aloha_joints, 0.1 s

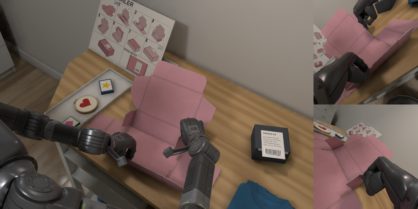R joints 51 51 -64 84 109 -30 -48, 554 -195 89, 23 31 -92, 58 72 39, 0, tips 21 44 81, 18 43 123, 7 43 75, -10 40 66, -22 39 60. L joints 35 -2 -69 103 -4 -104 69, 363 -101 59, 0 -1 -100, -100 -1 0, 0, tips 16 -40 123, 20 -54 125, 5 -51 125, -12 -47 120, -28 -50 109. Torso joints 333. Base. Camera -38 -626 1047, 49 46 -74, 68 -73 -1
[0.606, -0.031, -1.210, 1.804, -0.067, -1.811, 1.204, 0.00, 0.016, -0.040, 0.123, 0.020, -0.054, 0.125, 0.005, -0.051, 0.125, -0.012, -0.047, 0.120, -0.028, -0.050, 0.109, 0.898, 0.894, -1.118, 1.469, 1.896, -0.530, -0.843, 0.00, 0.021, 0.044, 0.081, 0.018, 0.043, 0.123, 0.007, 0.043, 0.075, -0.010, 0.040, 0.066, -0.022, 0.039, 0.060, 0.333, 0.000, 0.000, 0.000]

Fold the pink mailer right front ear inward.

[0.605, -0.030, -1.209, 1.801, -0.065, -1.808, 1.203, 0.00, 0.014, -0.070, 0.109, 0.019, -0.035, 0.116, 0.005, -0.045, 0.122, -0.012, -0.043, 0.118, -0.027, -0.050, 0.109, 0.922, 1.028, -1.179, 1.614, 1.852, -0.522, -0.738, 0.00, 0.022, 0.045, 0.080, 0.018, 0.046, 0.124, 0.007, 0.043, 0.075, -0.010, 0.040, 0.066, -0.022, 0.038, 0.060, 0.333, 0.000, 0.000, 0.000]
